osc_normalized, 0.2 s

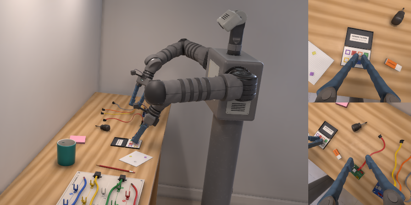R 441 -283 119, 35 23 -91, 54 -84 0, 40. L 444 -27 24, 44 -9 -89, -20 -98 0, 9. Camera 588 1761 798, -12 -95 -31, -99 10 8

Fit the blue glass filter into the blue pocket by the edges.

[0.000, 0.000, 0.000, 0.000, 0.000, 0.000, 0.35, 0.000, 0.000, 0.000, 0.000, 0.000, 0.000, 0.80]
